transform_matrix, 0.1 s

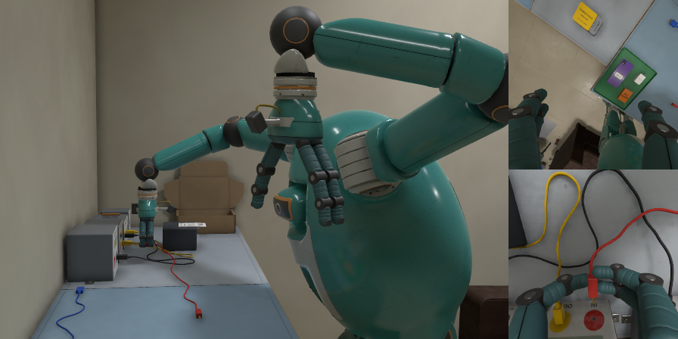R 483 -513 804, 0 0 -100, 4 100 0, 5, tips 0 -13 130, 12 7 129, -12 11 131. L 266 471 1091, 0 0 -100, 50 -87 0, 126, tips 0 75 145, 12 -74 147, -12 -74 147. Base. Camera 447 1248 1224, -16 -98 -10, -99 16 1
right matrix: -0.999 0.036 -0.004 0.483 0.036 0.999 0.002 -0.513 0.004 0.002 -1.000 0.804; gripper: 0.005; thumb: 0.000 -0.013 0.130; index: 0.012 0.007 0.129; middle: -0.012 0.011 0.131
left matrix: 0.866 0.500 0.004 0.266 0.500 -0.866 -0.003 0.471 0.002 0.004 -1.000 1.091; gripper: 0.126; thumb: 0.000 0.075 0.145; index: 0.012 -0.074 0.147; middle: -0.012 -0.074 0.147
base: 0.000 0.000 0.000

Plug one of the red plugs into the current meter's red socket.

right matrix: -0.999 0.038 -0.002 0.497 0.038 0.999 -0.005 -0.515 0.002 -0.005 -1.000 0.798; gripper: 0.000; thumb: 0.000 0.010 0.110; index: 0.012 -0.012 0.117; middle: -0.012 -0.011 0.117
left matrix: 0.866 0.500 0.004 0.266 0.500 -0.866 -0.003 0.472 0.002 0.004 -1.000 1.092
